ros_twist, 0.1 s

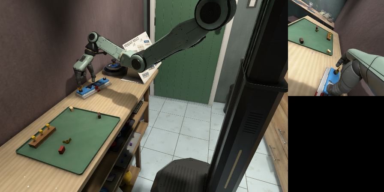R 743 -28 96, 0 1 -100, 34 94 1, 46, tips 21 12 148, 20 102 150, 8 53 89, -13 49 79. Base. Camera 65 713 585, 32 -78 -54, -93 -37 -2

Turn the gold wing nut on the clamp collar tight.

twist: {linear: {x: 0.001, y: -0.009, z: -0.051}, angular: {x: 0.00, y: 0.00, z: 0.00}}
gripper: {position: 0.046}
thumb: {thumb_x: -0.014, thumb_y: -0.013, thumb_z: -0.001}
index: {index_x: 0.000, index_y: 0.000, index_z: 0.000}
middle: {middle_x: 0.000, middle_y: 0.000, middle_z: 0.000}
ring: {ring_x: 0.000, ring_y: 0.000, ring_z: 0.000}
cmd_vel: {linear: {x: 0.000, y: 0.000}, angular: {z: 0.00}}
